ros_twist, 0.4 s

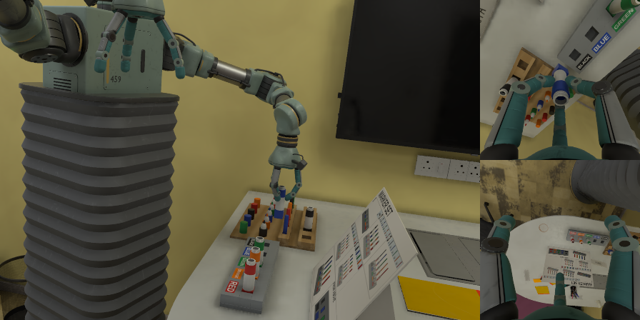R 377 -242 517, 0 0 -100, 0 100 0, 142, tips 0 -82 147, 71 41 147, -71 41 147. L 464 272 178, 0 0 -100, -7 -100 0, 19, tips 0 18 146, 15 -9 146, -14 -9 146. Base. Camera 957 -818 534, -50 84 -21, 85 52 9

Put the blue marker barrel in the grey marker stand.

right_twist: {linear: {x: 0.000, y: -0.002, z: 0.000}, angular: {x: 0.00, y: 0.00, z: 0.00}}
right_gripper: {position: 0.142}
right_thumb: {thumb_x: 0.000, thumb_y: 0.000, thumb_z: 0.000}
right_index: {index_x: 0.000, index_y: 0.000, index_z: 0.000}
right_middle: {middle_x: 0.000, middle_y: 0.000, middle_z: 0.000}
left_twist: {linear: {x: 0.021, y: -0.205, z: -0.056}, angular: {x: 0.00, y: 0.00, z: 0.00}}
left_gripper: {position: 0.004}
left_thumb: {thumb_x: 0.000, thumb_y: 0.000, thumb_z: 0.000}
left_index: {index_x: 0.000, index_y: 0.000, index_z: 0.000}
left_middle: {middle_x: 0.000, middle_y: 0.000, middle_z: 0.000}
cmd_vel: {linear: {x: 0.000, y: 0.000}, angular: {z: 0.000}}
